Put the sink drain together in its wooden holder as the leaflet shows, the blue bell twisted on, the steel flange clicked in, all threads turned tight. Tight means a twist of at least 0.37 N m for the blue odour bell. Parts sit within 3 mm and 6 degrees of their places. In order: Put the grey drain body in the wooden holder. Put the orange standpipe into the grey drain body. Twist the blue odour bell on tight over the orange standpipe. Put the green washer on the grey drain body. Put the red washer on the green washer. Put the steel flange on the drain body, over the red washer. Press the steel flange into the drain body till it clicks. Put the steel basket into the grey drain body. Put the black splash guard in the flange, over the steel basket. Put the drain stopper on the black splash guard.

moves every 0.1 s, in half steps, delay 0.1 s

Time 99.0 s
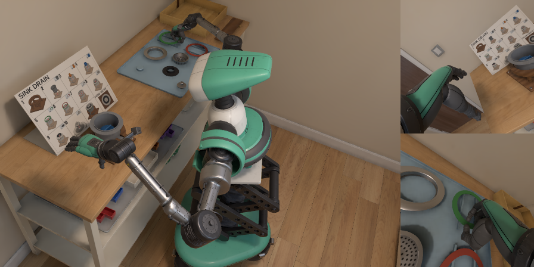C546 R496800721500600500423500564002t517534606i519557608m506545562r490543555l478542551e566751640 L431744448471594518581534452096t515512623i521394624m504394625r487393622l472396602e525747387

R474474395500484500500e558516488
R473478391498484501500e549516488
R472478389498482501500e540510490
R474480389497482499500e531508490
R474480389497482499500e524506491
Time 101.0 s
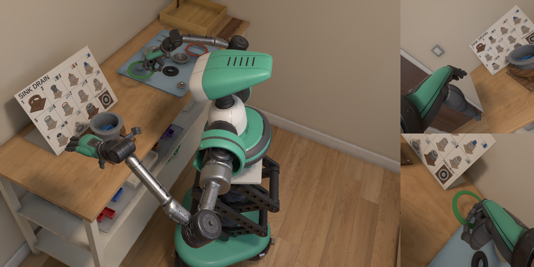C546 R469777613500600501401500511002t517534606i519557608m506545562r490543555l478542551e569750640 L431744448471594518581534452096t515512623i521394624m504394625r487393622l472396602e525747387

R469478393498484501500
R471478392498482501500
R471478392500482500500e413466490 Le498500501
R471478392500484500500e413460484
R469478393500484500500
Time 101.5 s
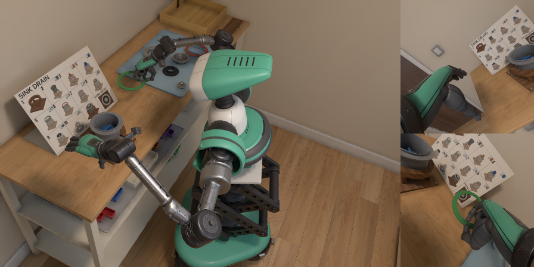C546 R461772585501600500400501496002t517534606i519557608m506545562r490543555l478542551e549744640 L431744448471594517581534452096t515512623i521394624m504394625r487393622l472396602e525747387

R469482393498482501500
R469484393498482501500
R467488394498482501500e413470457
R468494391498482501500e416470449
R468498391499482503500e420474443
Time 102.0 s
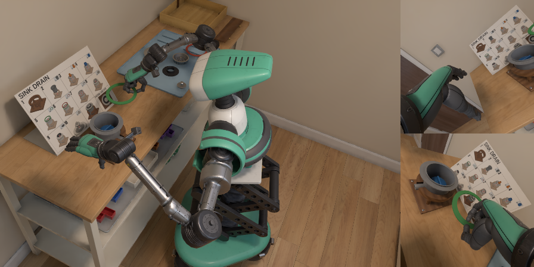C546 R453767558501600500402501482002t517534606i519557608m506545562r490543555l478542551e525735631 L431744448471594517581534452096t515512623i521394624m504394625r487393622l472396602e525746386

R468500391499482503500e422482438
R469500397499482503500e431486438
R471504407498486501500e439488438
R479510428498490501500t501503499i501494497e454496449
R486518451
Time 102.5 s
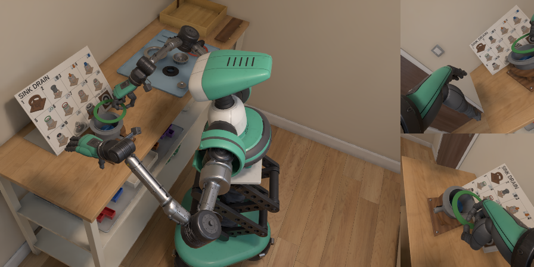C546 R445768532501600500406501467002t517534606i519557608m506545562r490543555l478542551e507730616 L431744448471594518581534452096t515512623i521394624m504394625r487393622l472396602e525747387

R494516478
hold
hold
hold
hold
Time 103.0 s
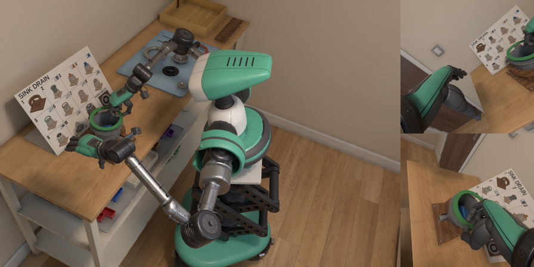C546 R444770525500600500406500465003t518533607i519557608m506545562r490543555l478542551e503731611 L431744448471594518581534452096t515512623i521394624m504394625r487393622l472396602e525747387

hold
hold
R500498500
hold
hold
R500498500
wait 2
R496504495498500492500
R493510490496500482500
R494514492498500481500
